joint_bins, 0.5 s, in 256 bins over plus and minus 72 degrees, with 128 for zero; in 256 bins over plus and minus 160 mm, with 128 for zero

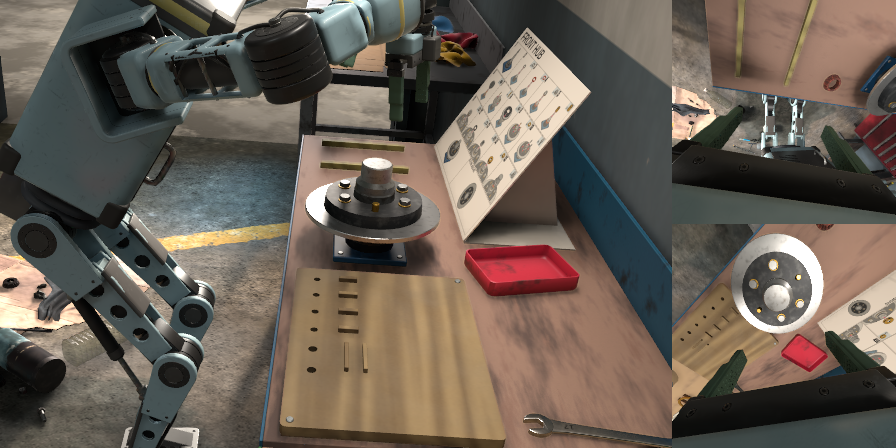R joints 140 44 -87 99 -77 104 83, 508 -232 265, 8 -3 -100, 44 90 0, 110. L joints 133 56 -88 110 -57 94 -121, 419 226 210, -24 -27 -93, 5 -96 27, 110. Torso joints 381. Base. Camera 346 -1474 654, 4 89 -45, 100 -1 7

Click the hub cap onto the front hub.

133 126 125 121 130 129 123 254 128 128 128 128 128 128 128 255 128 128 128 128
